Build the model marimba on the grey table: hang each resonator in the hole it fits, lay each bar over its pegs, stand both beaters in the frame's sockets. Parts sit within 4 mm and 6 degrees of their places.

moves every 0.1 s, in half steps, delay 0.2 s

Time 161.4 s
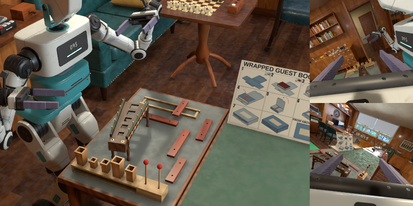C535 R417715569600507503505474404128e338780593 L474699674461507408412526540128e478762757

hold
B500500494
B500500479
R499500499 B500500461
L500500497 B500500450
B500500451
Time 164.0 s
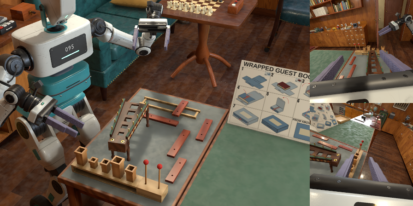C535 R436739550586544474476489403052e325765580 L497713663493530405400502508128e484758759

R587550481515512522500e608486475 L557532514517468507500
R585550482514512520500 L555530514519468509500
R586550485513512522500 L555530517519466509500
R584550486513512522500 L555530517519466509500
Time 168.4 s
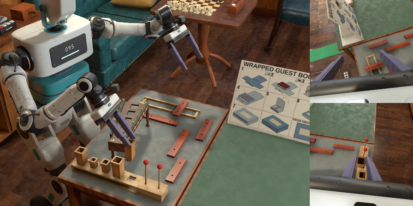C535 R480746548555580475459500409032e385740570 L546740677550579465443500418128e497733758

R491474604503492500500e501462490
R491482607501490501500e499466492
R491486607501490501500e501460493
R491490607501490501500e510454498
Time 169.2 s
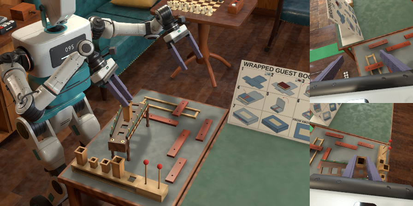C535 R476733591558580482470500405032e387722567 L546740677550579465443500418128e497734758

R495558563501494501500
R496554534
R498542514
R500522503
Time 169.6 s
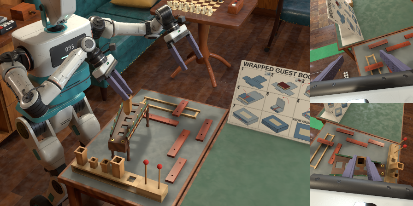C535 R475740609558580485475500403032e391721569 L546740677550579465443500418128e497733758

hold
hold
hold
R499514499499498499500
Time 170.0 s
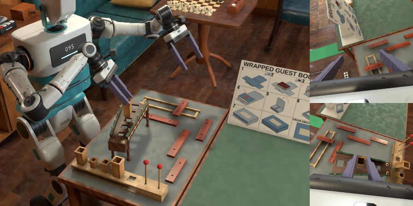C535 R474746611558580486476500403032e391724569 L546740677550579465443500418128e497733758

R497528500
R497538500
R499542499
R501550499
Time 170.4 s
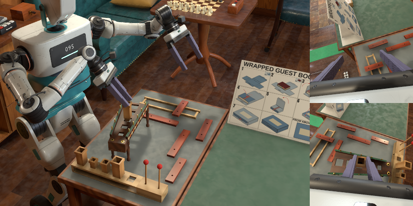C535 R474750611559580486477500403032e389726569 L546740677550579465443500418128e497733758

R500554500
R499550501
R500544500
R500534500
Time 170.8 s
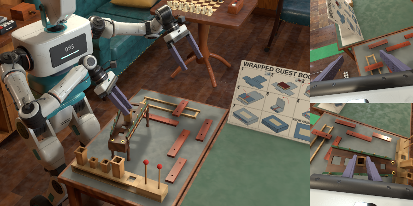C535 R474761611559580486477500403032e387732569 L546740677550579465443500418128e497733758

R500524500
R500510500
hold
hold
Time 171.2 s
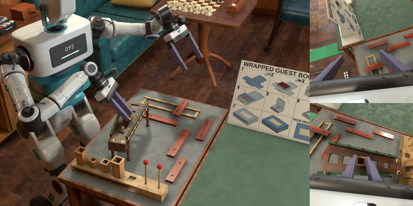C535 R474768611559580486477500403032e385736569 L546740677550579465443500418128e497733758

R500500500500500500510
R500500500500500500506
hold
hold
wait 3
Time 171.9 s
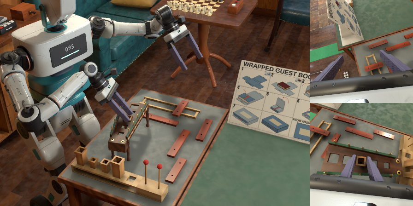C535 R474768611559580486477500403038e385737569 L546740677550579465443500418128e497733758

hold
R500482500
R497464497
R487452478500502500500
R473448455500506500507
R459462429501508501500 L500500500
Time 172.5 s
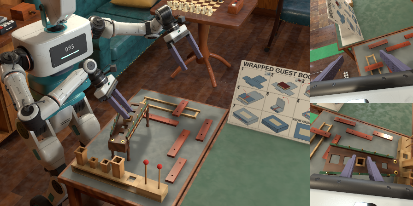C535 R473763611559580486477500403038e385735569 L546740677550579465443500418128e497733758

R448482411500510503500
R443498404500510503500
R443502404500512503500
R443506404500512503500
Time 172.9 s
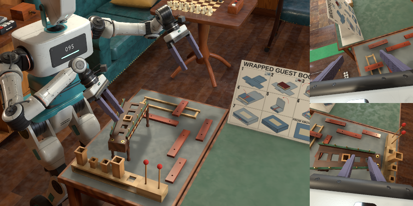C535 R464756594557580482470500405045e374731563 L546740677550579465443500418128e497733758

R443510404500512503500
R443522407500510503500
R448536414500510503500
R459554429501508501500
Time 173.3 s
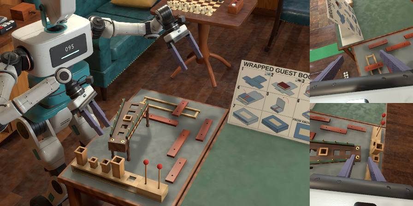C535 R451758573554581478462500407045e354730559 L546740677550579465442500418128e497733758

R471566448500506500500
R483560471499504501500
R491544489
R497524497
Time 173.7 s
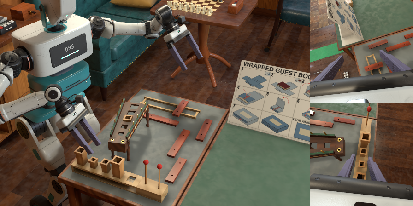C535 R443770560552582476458500409045e337732560 L546740677550579465443500418128e497733758

hold
hold
hold
R500508500
R500518500
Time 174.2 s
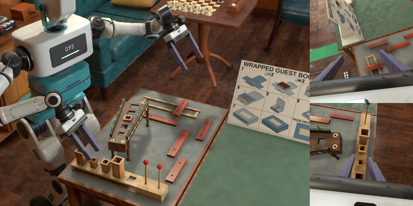C535 R442774559552582475457500410045e335733561 L546740677550579465443500418128e497733758

R500526500
R501526499501502499500
R500522500
R500518500500500500473
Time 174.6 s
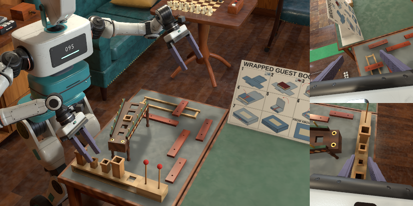C535 R442779559552582475457500410045e334735561 L546740677550579465443500418128e497733758

R500510500
Re501494499
hold
R500500500
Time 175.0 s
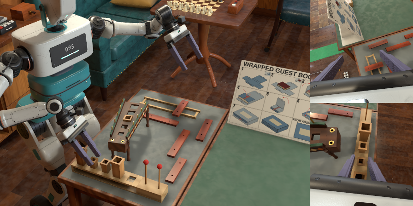C535 R442781559552582475457500410045e334736562 L546740677550579465443500418128e497733758

hold
hold
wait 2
R500484500
R500466500
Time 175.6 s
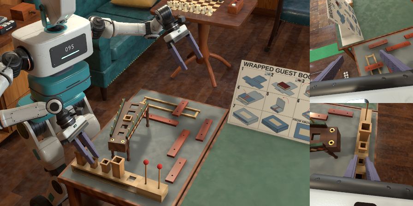C535 R442781559552582475457500410027e334735561 L546740677550579465443500418128e497733758

R500448500
R503434503
R509418508501498501500
R515406516501496501500
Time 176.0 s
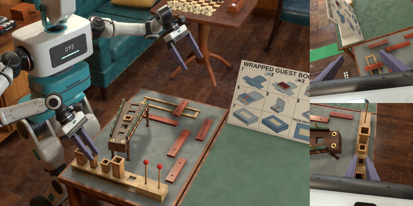C535 R442775559552582475457500410027e335733561 L546740677550579465443500418128e497733758

R526404528500494500500
R538412542499492499500
R553432555499488501500
R562450566499486501500
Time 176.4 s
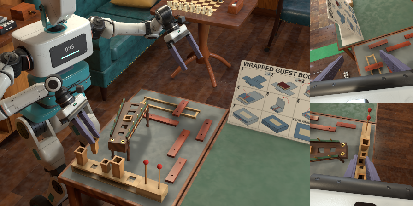C535 R445755562552582477459500409027e343728559 L546740677550579465443500418128e497733758

R568470571499486499500e588480509
R567488570499486499500
R556510560500486500500
R544528547501490499500
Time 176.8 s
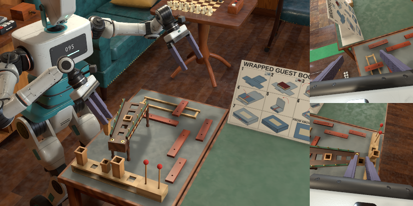C535 R458744576554582481468499405027e363724559 L546740677550579465443500418128e497733758

R526536528500494497500
R512534513
R503520505500498500500
hold
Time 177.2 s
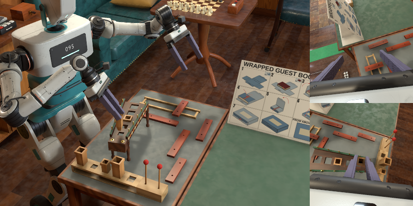C535 R468749586555582485475499403027e373726561 L546740677550579465443500418128e497733758

R500500500
hold
R499502499
R499512499
R497524500499500501500
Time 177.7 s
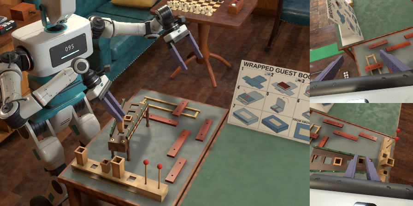C535 R469751587555582485476499403027e373727562 L546740677550579465443500418128e497733758

R497534500
R500536500
R500540500
R500542500
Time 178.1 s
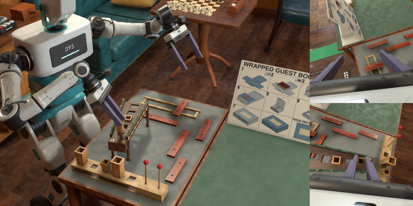C535 R468758587555582485476498403027e371730562 L546740677550579465443500418128e497733758

R499538499
R499532499
R500526500
R500518500
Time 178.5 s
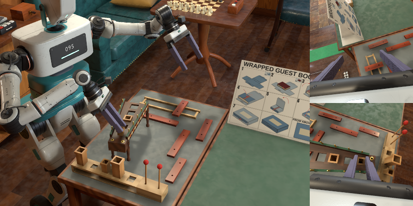C535 R468765587555582485476498403027e369733562 L546740677550579465443500418128e497733758

R500510500
hold
hold
R500500500500500500510
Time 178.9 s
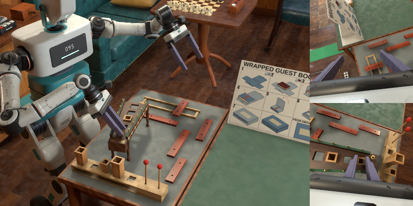C535 R468768587555582485476498403027e368735562 L546740677550579465443500418128e497733758

R500500500500500500506
hold
hold
hold
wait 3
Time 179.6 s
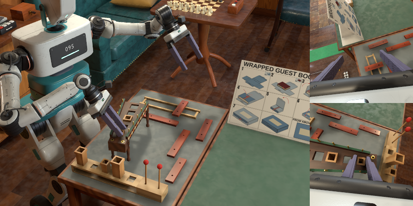C535 R468768587555582485476498403033e368735562 L546740677550579465443500418128e497733758

R500484500
R500468497
R499452480500504500500
R500448457500508500525
R500466428501510499500
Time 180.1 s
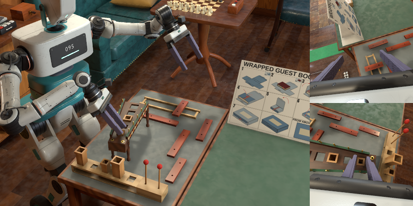C535 R468764586555582485476498403033e369732562 L546740677550579465443500418128e497733758

R500488404500512497500
R498504394500516497500
R499512398501516496500
R500518406500514497500
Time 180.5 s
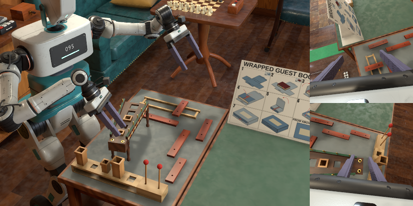C535 R468758569554582480468499405058e364730560 L546740677550579465443500418128e497733758

R499520416498512496500
R499522441498508496500
R499522465499506499500
R499512486
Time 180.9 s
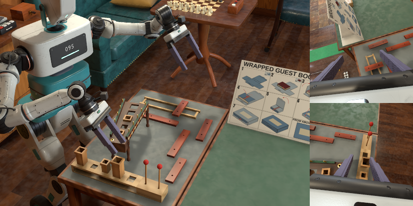C535 R468761551554581476459500409058e361731560 L546740677550579465443500418128e497733758

R500504497
hold
hold
R501510501
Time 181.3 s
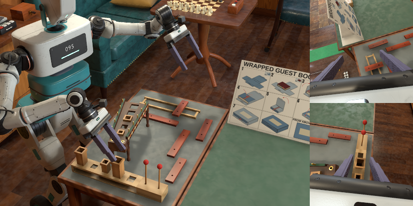C535 R468764547554580474457500410058e360732560 L546740677550579465443500418128e497733758

R500520503
R499526501
R500526500
R500522500
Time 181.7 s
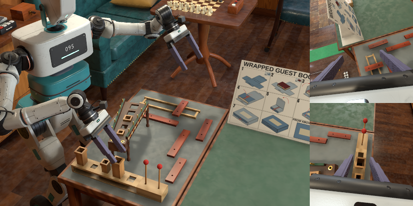C535 R468767547554580474457500410058e359733560 L546740677550579465443500418128e497733758

R500518500501500499473
R500510500
R500504500500500500500
hold
